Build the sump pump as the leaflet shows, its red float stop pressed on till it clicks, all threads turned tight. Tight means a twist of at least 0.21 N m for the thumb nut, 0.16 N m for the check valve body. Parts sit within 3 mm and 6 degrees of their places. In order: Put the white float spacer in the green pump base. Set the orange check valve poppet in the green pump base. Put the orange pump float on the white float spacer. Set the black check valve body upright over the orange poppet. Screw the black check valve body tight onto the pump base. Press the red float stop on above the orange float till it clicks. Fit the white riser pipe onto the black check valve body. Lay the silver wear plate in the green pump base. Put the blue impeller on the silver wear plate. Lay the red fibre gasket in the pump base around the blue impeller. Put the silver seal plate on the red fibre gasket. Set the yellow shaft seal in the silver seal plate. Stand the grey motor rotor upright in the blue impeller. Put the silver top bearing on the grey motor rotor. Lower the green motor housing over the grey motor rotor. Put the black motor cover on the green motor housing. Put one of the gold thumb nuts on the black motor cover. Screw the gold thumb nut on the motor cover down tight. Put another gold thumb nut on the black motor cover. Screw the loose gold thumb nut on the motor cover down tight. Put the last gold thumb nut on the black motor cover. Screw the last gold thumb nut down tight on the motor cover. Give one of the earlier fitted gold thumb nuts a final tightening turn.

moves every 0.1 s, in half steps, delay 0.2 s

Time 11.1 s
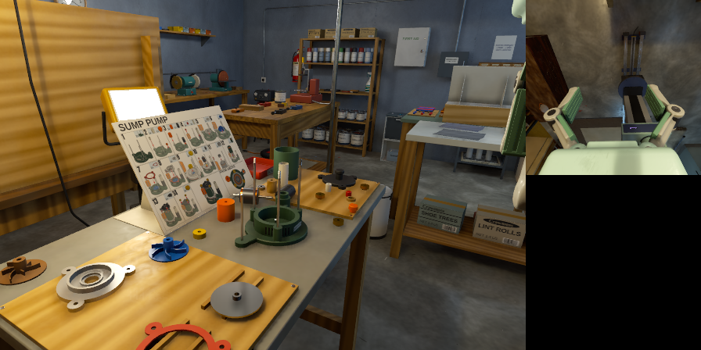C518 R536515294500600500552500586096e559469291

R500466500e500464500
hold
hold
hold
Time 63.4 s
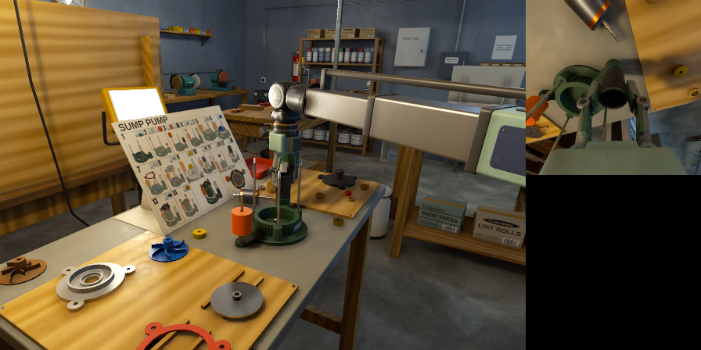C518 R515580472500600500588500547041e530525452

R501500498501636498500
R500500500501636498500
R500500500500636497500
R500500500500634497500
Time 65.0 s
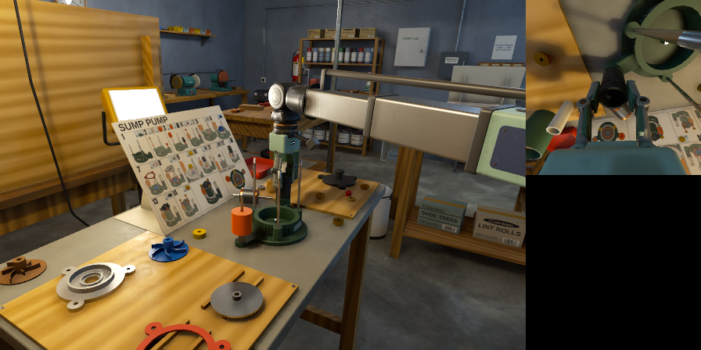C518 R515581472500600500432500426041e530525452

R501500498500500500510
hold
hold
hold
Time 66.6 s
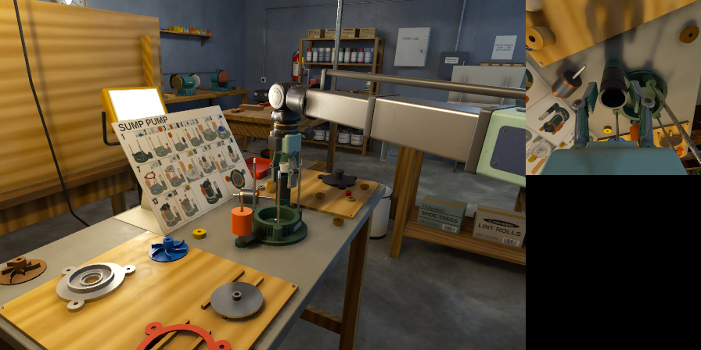C518 R516581472500600500573500432051e530525452

R500500500498358499500
R500500500500358500500
R500500500500358500500
R500500500500358500500
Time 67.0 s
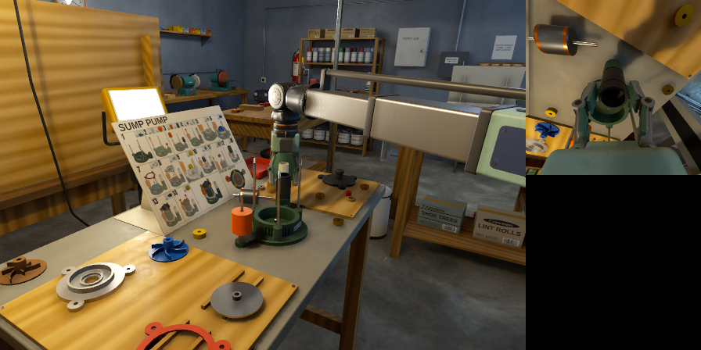C518 R515581472501600500600500508051e530525452

R500500500500358500500
R500500500500358500500
R500500500500358500500
R500500500500360500500
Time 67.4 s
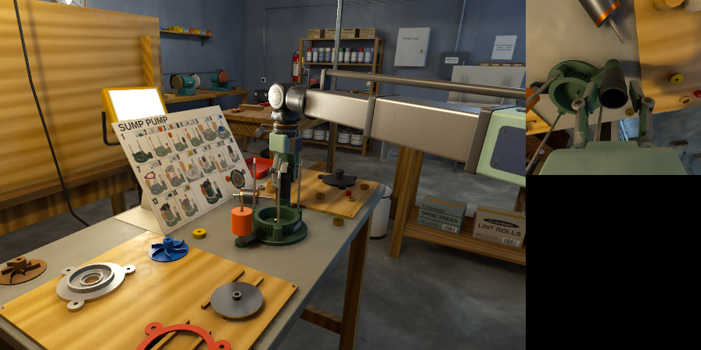C518 R516581472500600500552500586051e530525452

R500500500498360499500
R500500500498358499500
R500500500500358500500
R500500500500358500500
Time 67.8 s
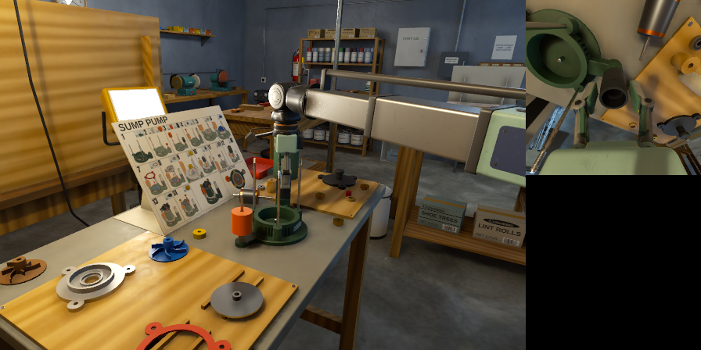C518 R516581472500600500482500598051e530525452

R500500500500358500500
R500500500500358500500
R500500500500366500500
R500500500500404500500
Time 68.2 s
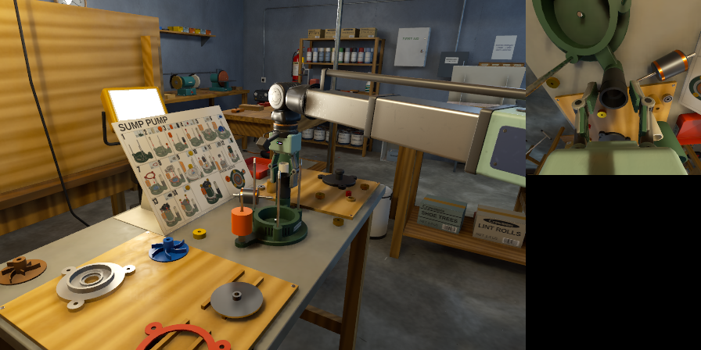C518 R515581472500600500410500543051e530525452

hold
hold
R500500500500496500460
R500500500500500500460
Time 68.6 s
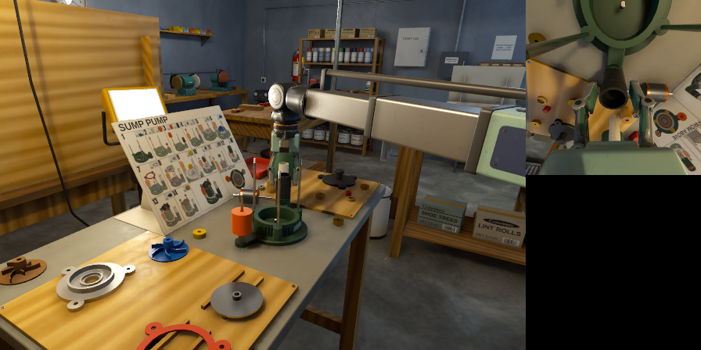C518 R515581472500600500400500503051e530525452

R500500500500500500460
hold
R502500501500500500460
hold
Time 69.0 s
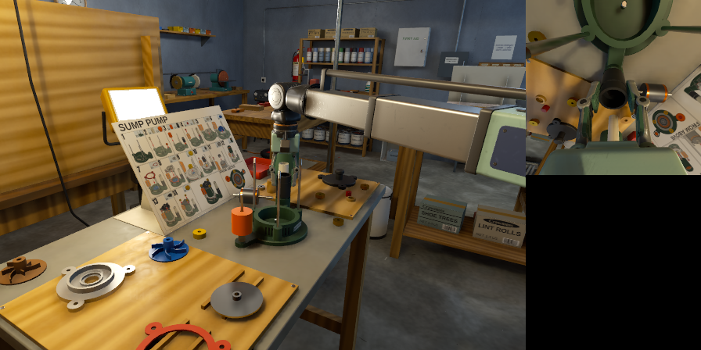C518 R515581472500600500400500502040e530525452

R500500500500508500500
R500500500500546500500
R500500500500590500500
R500500500500624500500
R502500501500636500500
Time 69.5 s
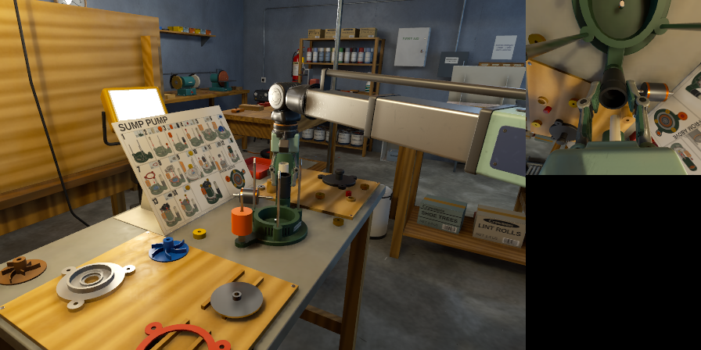C518 R515581472500600500401500516040e530525452

R502500501500640500500
R502500501500642500500
R502500501500642500500
R501500498500642500500
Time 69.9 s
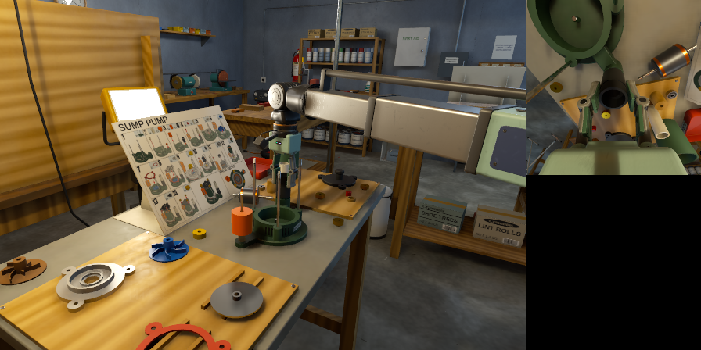C518 R515581472500600500442500582040e530525452

R501500498500642500500
R501500498500642500500
R503500500501642498500
R503500500501642498500
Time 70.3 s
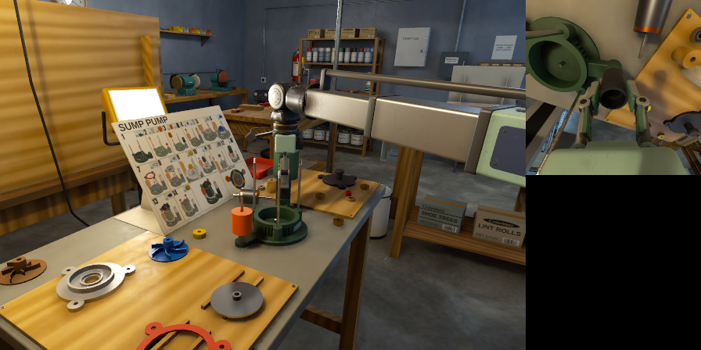C518 R515581472500600500522500598040e530525452

R503500500501642498500
R501500498501642498500
R501500498501642498500
R501500498501642498500
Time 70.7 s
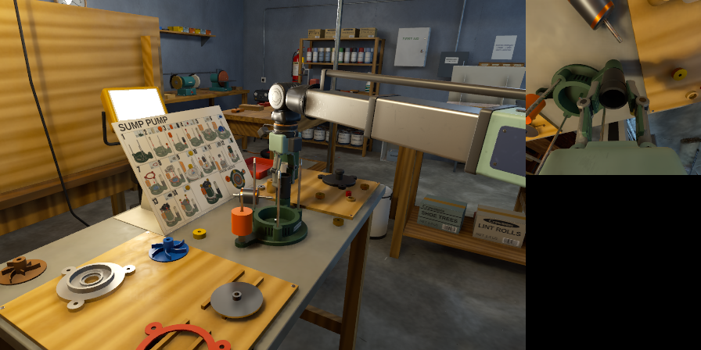C518 R515581472500600500587500549040e530525452

R501500498501642498500
R501500498501642498500
R501500498498642499500
R501500498498642499500
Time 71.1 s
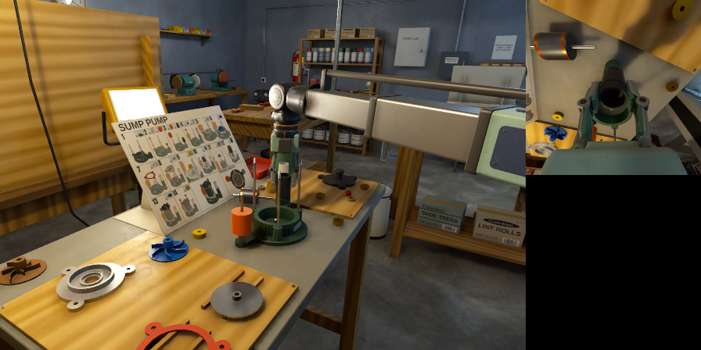C518 R515581472500600500595500468040e530525452

R501500498500642500500
R501500498500642500500
R500500500500642500500
R500500500500642500500
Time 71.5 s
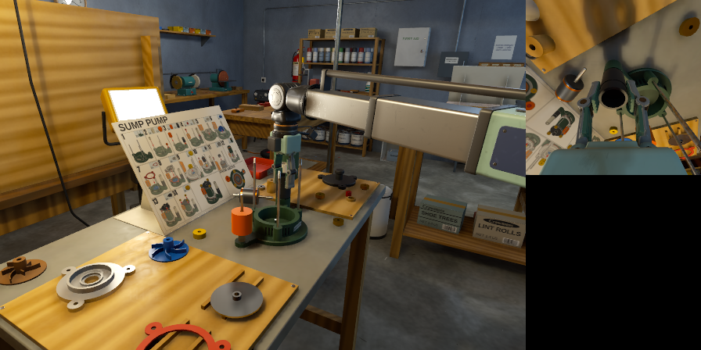C518 R516581472500600500550500413040e530525452

R500498500500642500500
R500498500500634500500
R500498500500596500500
hold
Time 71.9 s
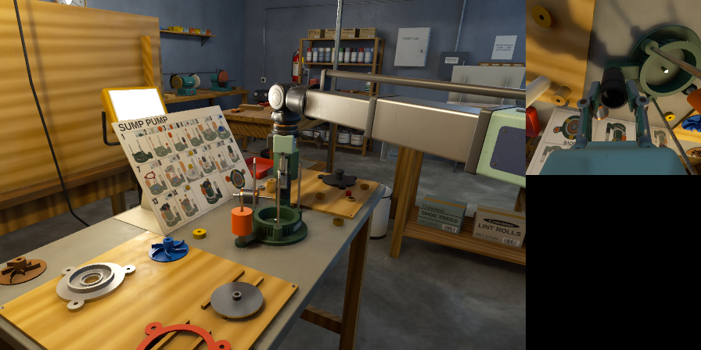C518 R516581472500600500459500409040e530525452

R500498500500518500500
hold
hold
hold
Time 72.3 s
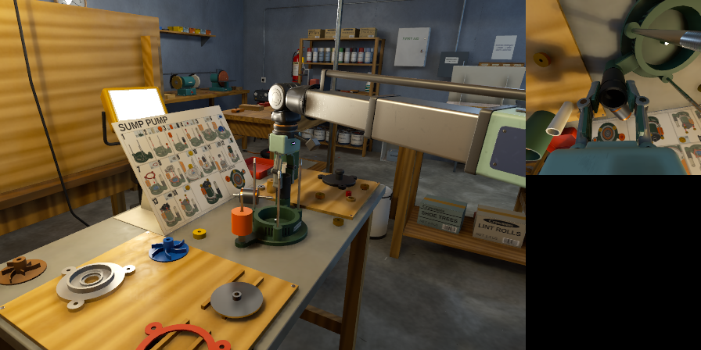C518 R516581472500600500433500426040e530525452

hold
hold
hold
R500496500
hold
hold
R500496500500500500511
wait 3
R500502500500476500500
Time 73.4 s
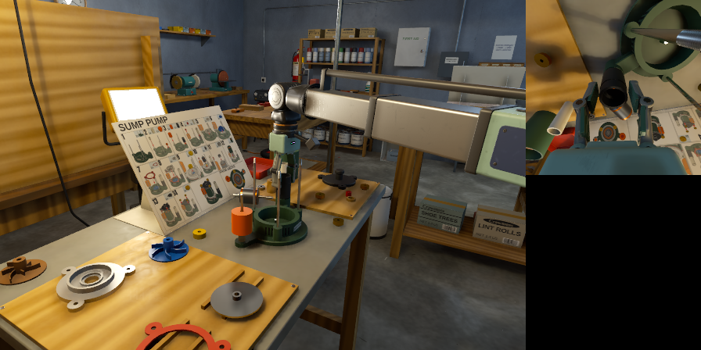C518 R516580472500600500433500426051e530525452

R500500500500432500500
R500500500500390500500
R500500500500368500500
R500500500500360500500
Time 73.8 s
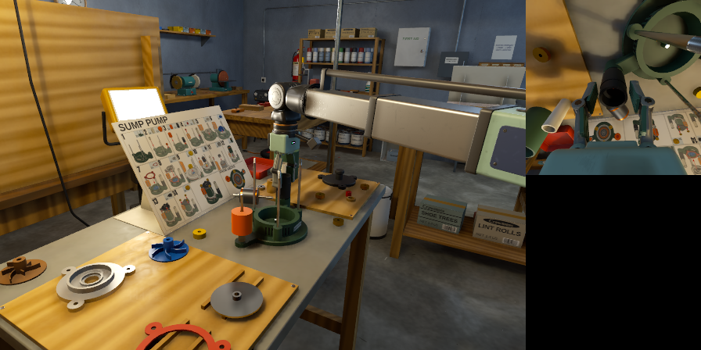C518 R515581472500600500444500417051e530525452

R500500500500358500500
R500500500498358499500
R500500500498358499500
R500500500498358499500
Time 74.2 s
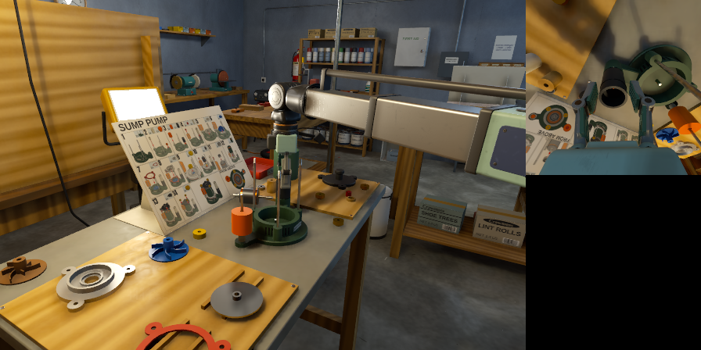C518 R515581472500600500520500402051e530525452

R500500500499358502500
R500500500499358502500
R502500501499358502500
R500500500500358500500
